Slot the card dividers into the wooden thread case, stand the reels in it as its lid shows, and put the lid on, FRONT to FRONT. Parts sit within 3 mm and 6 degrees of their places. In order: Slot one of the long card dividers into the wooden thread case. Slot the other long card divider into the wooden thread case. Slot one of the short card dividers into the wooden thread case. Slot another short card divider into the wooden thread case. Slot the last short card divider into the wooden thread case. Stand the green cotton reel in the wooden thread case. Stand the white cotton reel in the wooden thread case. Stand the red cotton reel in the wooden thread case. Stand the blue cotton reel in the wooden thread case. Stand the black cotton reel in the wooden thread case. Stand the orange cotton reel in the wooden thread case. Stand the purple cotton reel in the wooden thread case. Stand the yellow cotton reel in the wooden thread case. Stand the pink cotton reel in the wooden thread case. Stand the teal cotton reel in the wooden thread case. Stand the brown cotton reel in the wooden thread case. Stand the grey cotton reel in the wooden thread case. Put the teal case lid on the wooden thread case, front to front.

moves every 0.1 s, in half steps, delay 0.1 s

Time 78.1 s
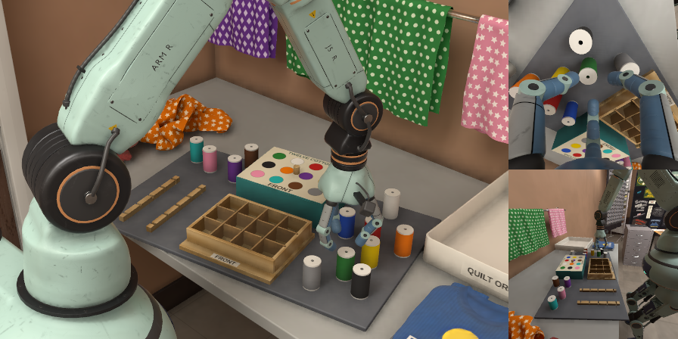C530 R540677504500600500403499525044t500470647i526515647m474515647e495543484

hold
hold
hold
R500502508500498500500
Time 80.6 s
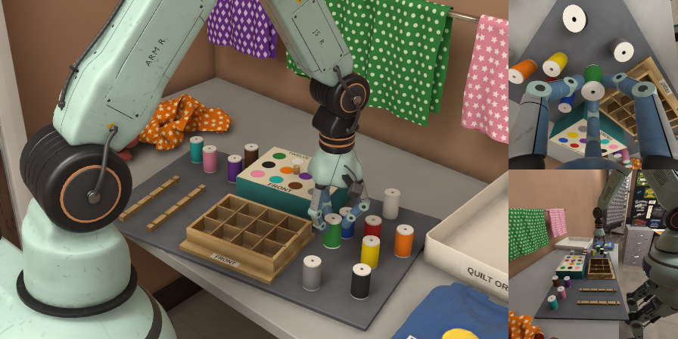C530 R530670514501600500404501529027t500478646i518511646m482511646e484537486

R420496573501516501500
R417500573500518503500
R419500572501520501500
R419500572501518501500
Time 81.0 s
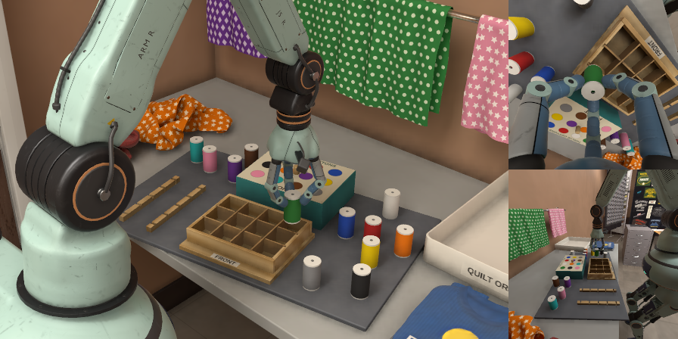C530 R512669530501600500409501541027t500478646i518511646m482511646e476536492

R419502572501516501500
R421508572501516501500
R427514566501514501500
R446522548500510503500
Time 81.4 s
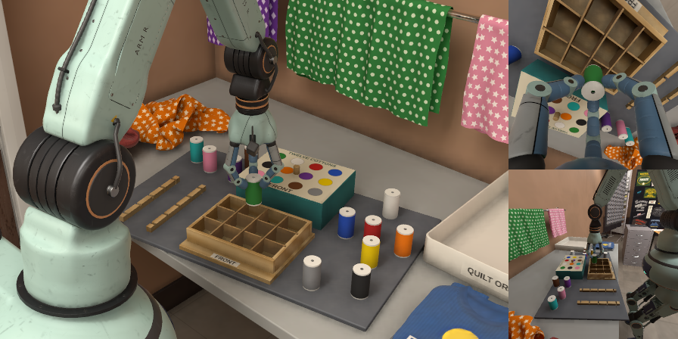C530 R495670545501600500415501552027t500478646i518511646m482511646e470538500

R466526531
R484518515501502501500
hold
hold
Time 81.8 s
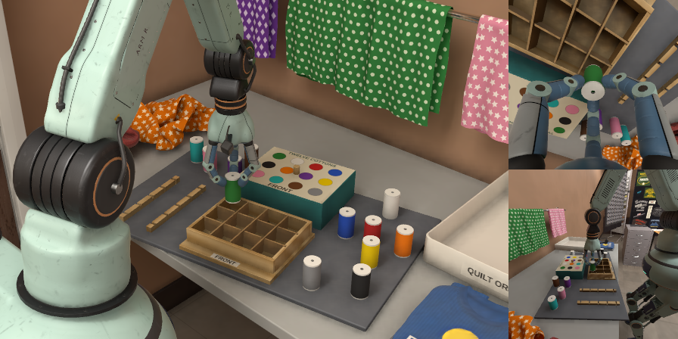C530 R488674551500600500417500555027t500478646i518511646m482511646e469540504

hold
R501510499i488494494m512492493
R501520499
R500528500
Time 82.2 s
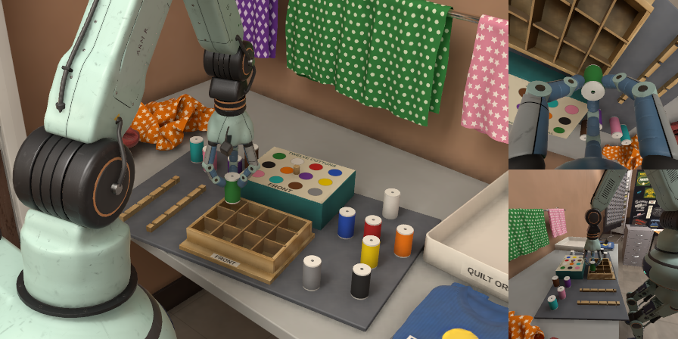C530 R488675551500600500417500555027t500478646i518511646m482510646e469541505

R501530501
R500530500
R500524500
R500518500
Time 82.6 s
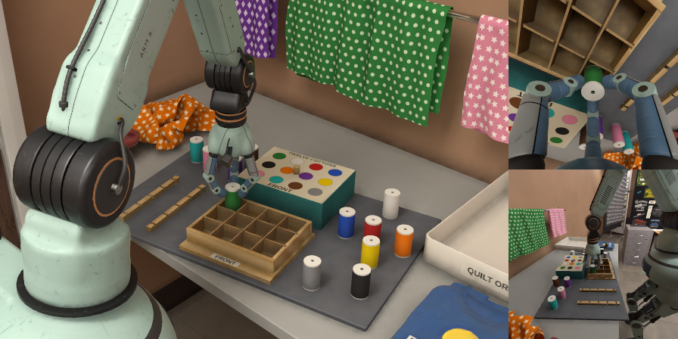C530 R488682551500600500416500555027t500478646i518511646m481510646e471545509

R500510500t500507497i491495496m510494496
Rt500503499i497498499m503498499
Rt500499500i501501500m499501500
Rt500497500i503502500m497502500
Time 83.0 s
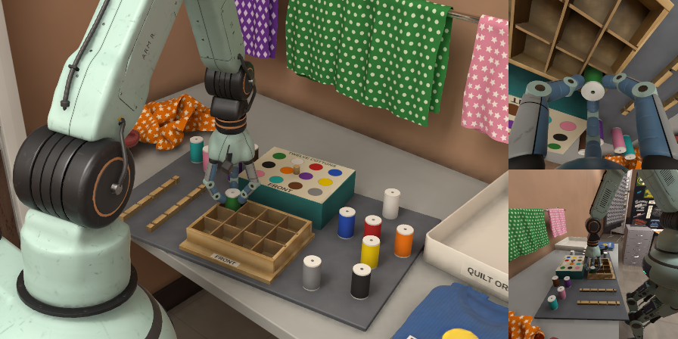C530 R488684551500600500416500555028t500478646i518511646m481511646e472546510

Rt500495500i504502500m496502500
hold
Rt500498500i503501500
Rt500499500i502501500m498501500
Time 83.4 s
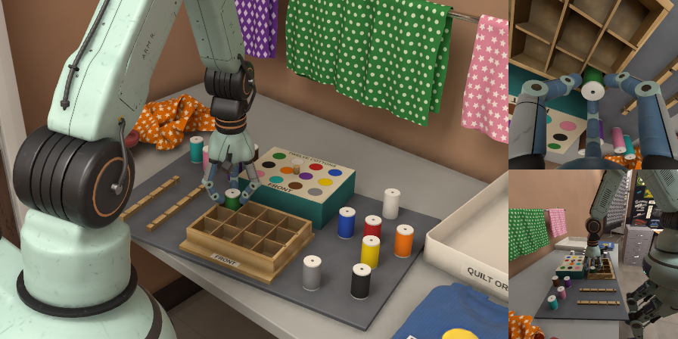C530 R488684551500600500416500555037t500473646i522513646m477513646e472546510

Rt500499500i502501500
Rm499501500
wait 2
R500476500
R507452501t500498500i502501500m498501500
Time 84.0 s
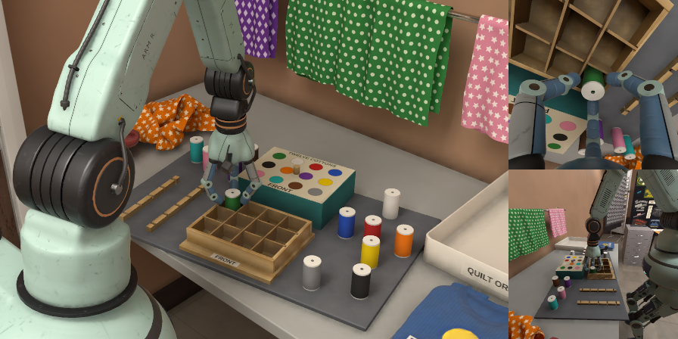C530 R489682551500600500417500555040t500472646i524514646m476514646e471545509

R534440501
R567442501500502500500
R592458503500506500500
R605478503500506500500
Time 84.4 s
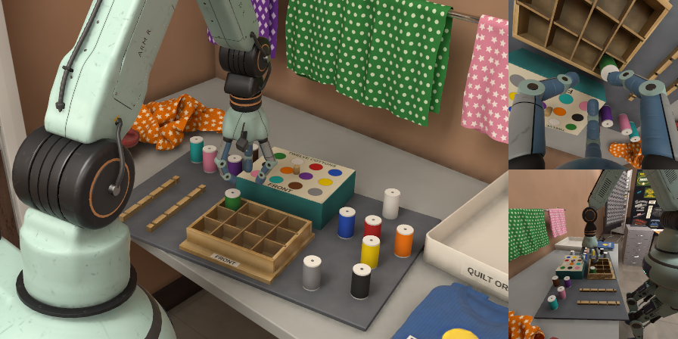C530 R501670551500600501418500557044t500470646i526515646m474515646e473541502

R608494503499506499500
R611498503499508499500
R612500504500508500500
R611500503500508500500
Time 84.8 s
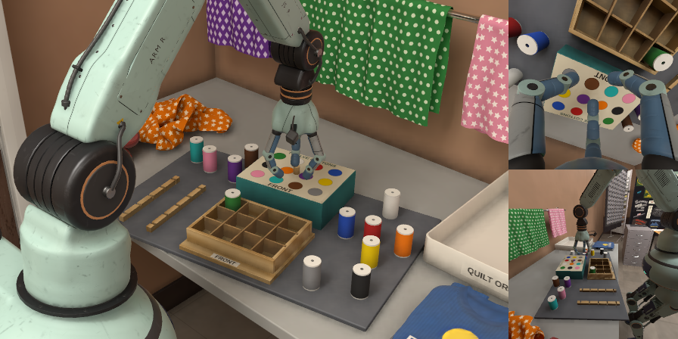C530 R525669552499600500421499561044t500470646i526515646m474515646e484547503

R608500503500508497500
R611500503500508497500
R608502503501506499500
R608506503501506499500
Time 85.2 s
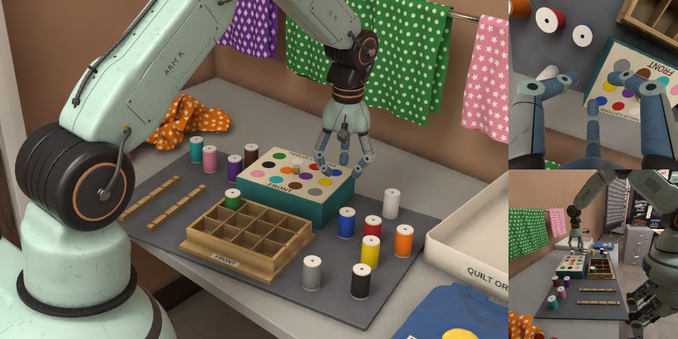C530 R549669553499600500424499565044t500470646i526515646m474515646e496558504

R605516503500506500500
R594526504499506499500
R565536503500504497500
R534538501
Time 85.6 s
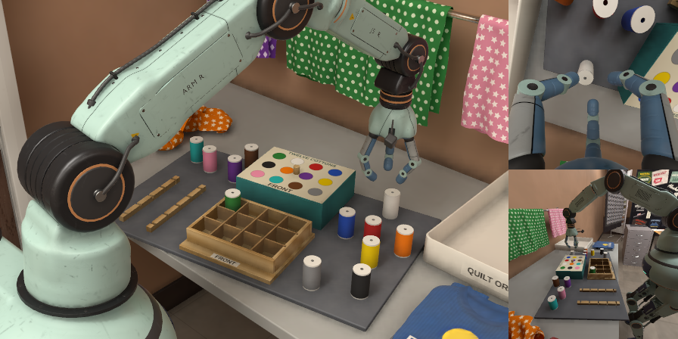C530 R568675554499600499427500568044t500470646i526515646m474515646e507574506

R513524501
hold
hold
R499500501
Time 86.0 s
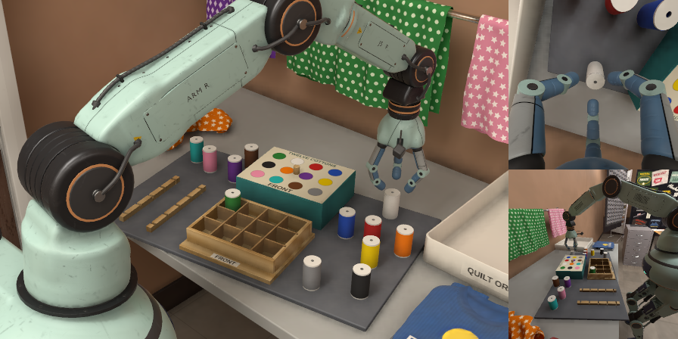C530 R570678554500600500427500568044t500470646i526515646m474515646e508576506

hold
R497504506
R496508510
R498514509
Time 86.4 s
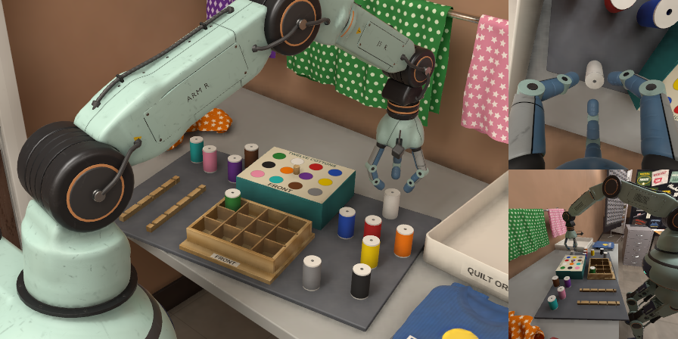C530 R570679555500600500427500568044t500470646i526515646m474515646e508577507

R500522503
R501528499
R501528499
R500520500t500503500i496497499m505498499
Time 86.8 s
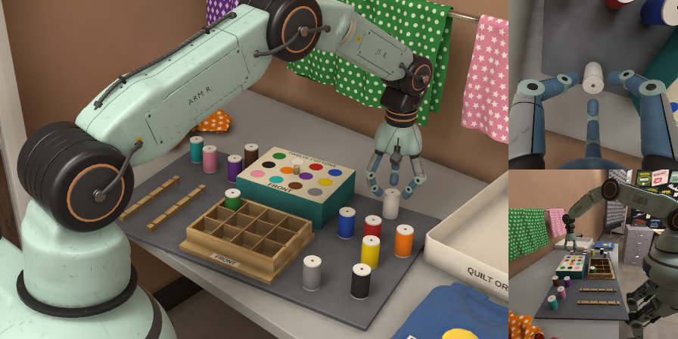C530 R570684555500600500427500568044t500470646i526515646m474515646e509581508

R500514500t500504500i496498500m504498500
R499508499m504498500
R500504500t500504501i497498501m503498501
R500502500t500504500i497498500m504498500
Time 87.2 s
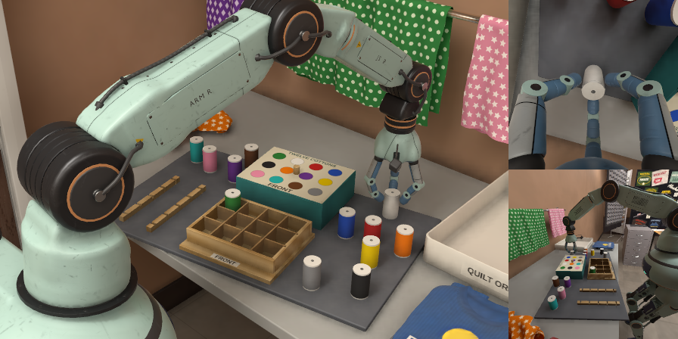C530 R570686555500600500427500568036t500474646i522513646m478513646e509582508

Rt500504500i496498500m504498500
R500500500t500505500i496498500m505497500
Rt500505500i496498500m500499500
R500496500t500502499i497498498m504498498
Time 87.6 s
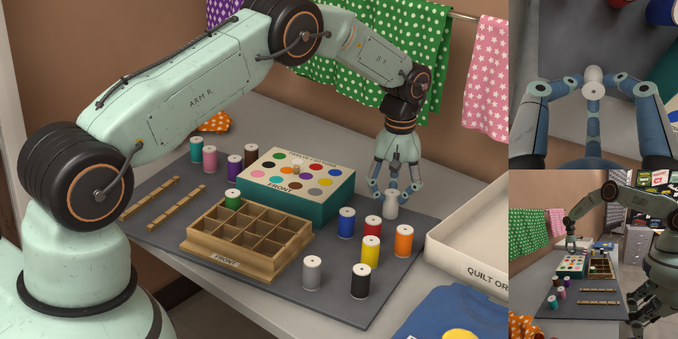C530 R570686555500600500427500568029t500478647i520512647m480512647e510582508

R500480500t500506497i492495496m509495495
R496460499500502500500t500508495i489493493m513492493
R479440497t500507497i491495496m510494496
R459432495
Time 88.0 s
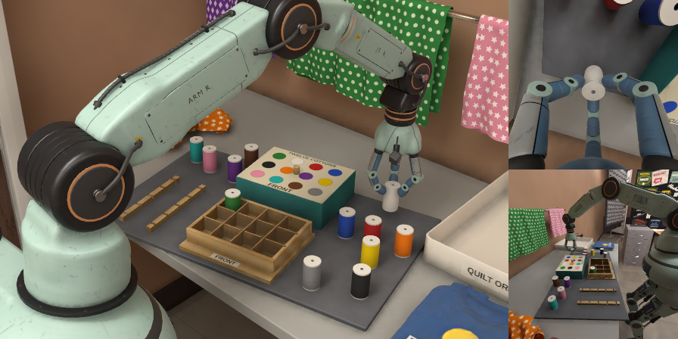C530 R568678555500600500428500569027t500478646i519511646m481511646e507575507

R433442491500502500500
R413462489t500508497i490494496m511494495
R403480488499502501500
R402492486499504501500t500510496i488493495m513493494
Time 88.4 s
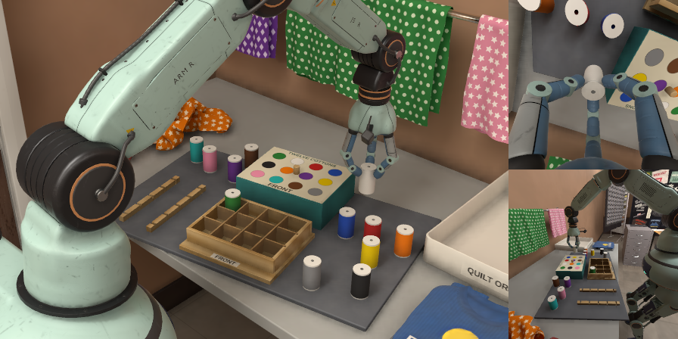C530 R551669553501600500429500570027t500478646i519511646m482511646e497558504

R399498487500504503500i488493494
R400500488501504501500
R402500486500504500500
R400500485499504501500
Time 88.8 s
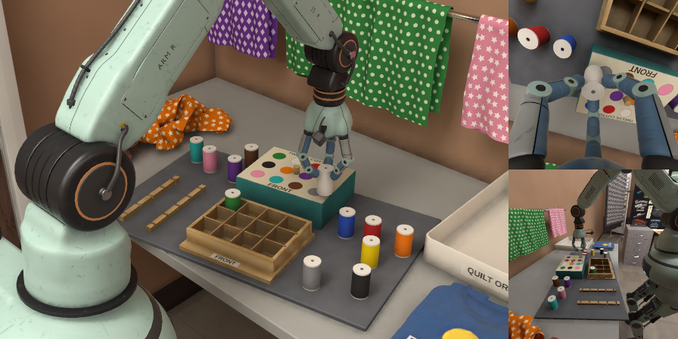C530 R529669550501600501431500572027t500478646i519510646m482511646e486547502

R402502486500504503500t500508497i490494496m511494495
R403502488500504503500t500507497i491495496m509495496
R407506489499504501500i492496496
R413514489
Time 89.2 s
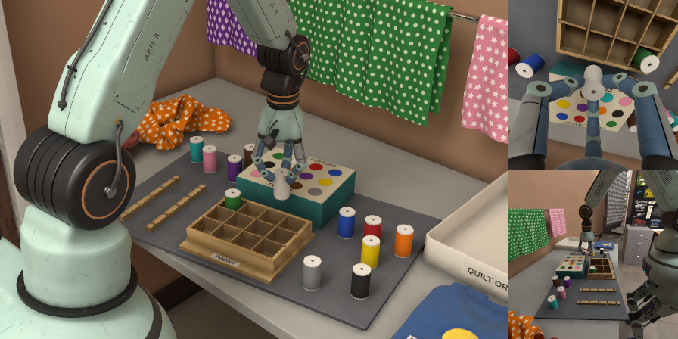C530 R508670547501600500433500574027t500478646i519511646m482511646e476540500

R437522492i491495496m509494496
R464524495
R484516497
R496506499501502501500
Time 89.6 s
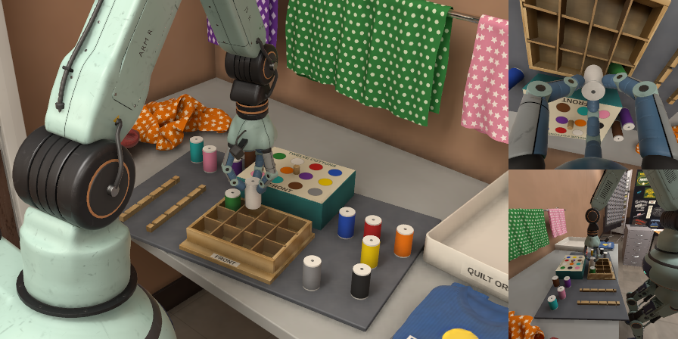C530 R498674545500600500433500574027t500478646i519511646m482511646e473540501

Rt500508497i490494496m510494495
hold
Rm511494495
R500508500i489494495
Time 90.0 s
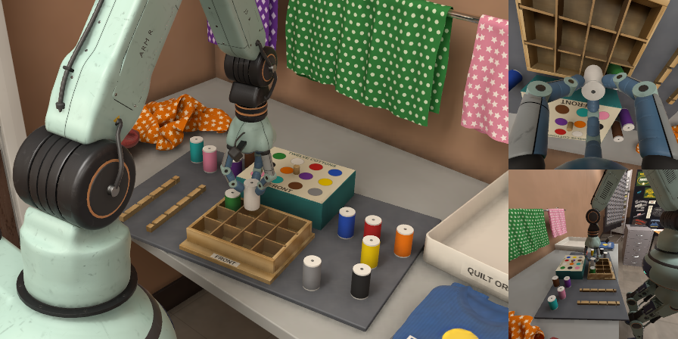C530 R498674545500600501434500575027t500478646i519511646m482511646e473540501

R500518500
R500526500
R501530501
R500530500
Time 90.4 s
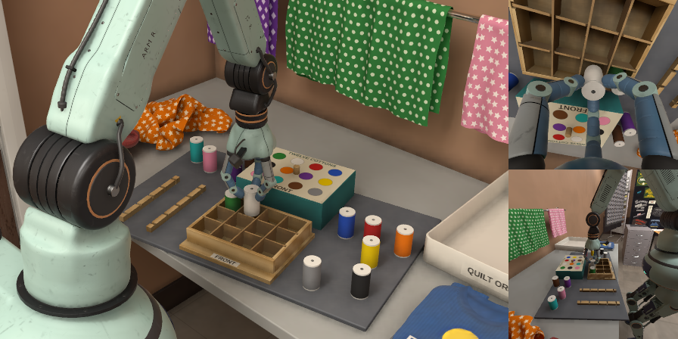C530 R498679545500600500434500575027t500478646i519511646m482511646e475543504

R500526500
R500518500
R500510500t500506497i492496496m508495496
Rt500502499i497499499m503498499
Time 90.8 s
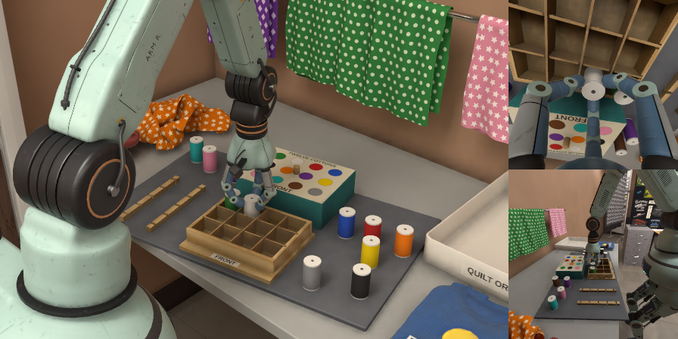C530 R498683545500600501434500575027t500478646i519511646m482511646e477546506

Rt500499500i501501500m499501500
Rt500497500i503502500m497502500
Rt500495500i504502500m496503500
Rm497502500
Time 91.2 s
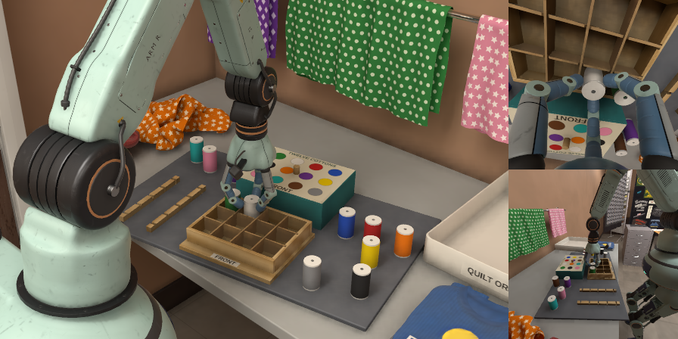C530 R498683545500600501434499575033t500475646i521512646m479512646e477546506

Rm497502500
Ri502501500m498501500
Rt500499500
Rm499500500
Rm499500500
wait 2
R500480500
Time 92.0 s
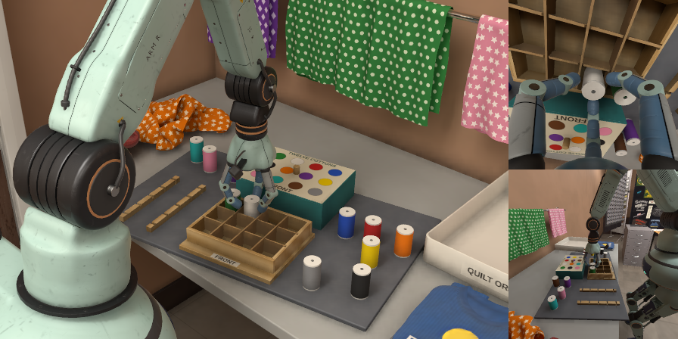C530 R498683545500600501434499575040t500472646i524514646m476514646e477545506

R504458498t500498500i502501500m498501500
R521442495
R542438489
R568454481497500500500
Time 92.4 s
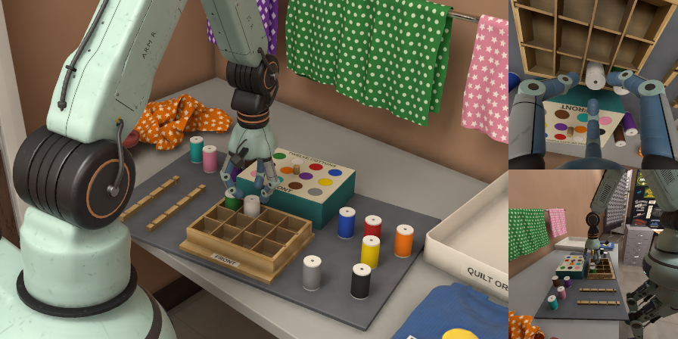C530 R501674544500600501434499575044t500470646i526515646m474515647e475540499

R587478476
R598494475
R599498474
R598500473
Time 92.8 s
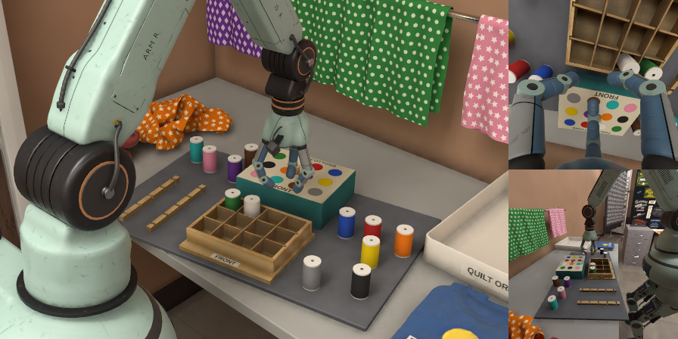C530 R520669539499600500434500575045t500470646i526515646m474515647e483542496

R596500474
R596504474
R596508474
R591518477
